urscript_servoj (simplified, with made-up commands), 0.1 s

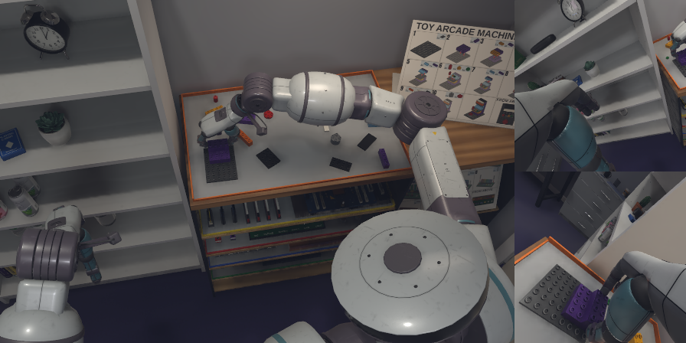R joints 126 31 -82 92 87 -58 -13, 837 43 58, 18 -4 -98, 34 94 3, 36, tips 21 20 153, 21 97 154, 9 56 78. L joints 52 91 22 120 91 -90 31, 561 473 274, 0 0 -100, -100 0 0, 119, tips 21 14 152, 30 -130 154, 6 -130 154. Torso joints 268. Camera 28 340 1183, 49 -26 -83, -47 -88 0
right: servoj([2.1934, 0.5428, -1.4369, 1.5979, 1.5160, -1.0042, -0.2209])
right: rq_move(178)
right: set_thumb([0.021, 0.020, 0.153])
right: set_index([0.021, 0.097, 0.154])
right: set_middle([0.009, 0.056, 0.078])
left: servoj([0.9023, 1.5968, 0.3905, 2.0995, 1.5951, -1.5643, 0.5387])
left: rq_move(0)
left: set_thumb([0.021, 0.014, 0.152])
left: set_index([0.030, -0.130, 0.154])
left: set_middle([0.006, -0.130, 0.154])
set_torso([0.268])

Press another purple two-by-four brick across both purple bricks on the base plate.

right: servoj([2.1921, 0.5428, -1.4366, 1.5967, 1.5179, -1.0038, -0.2247])
right: rq_move(175)
right: set_thumb([0.021, 0.019, 0.153])
right: set_index([0.021, 0.098, 0.154])
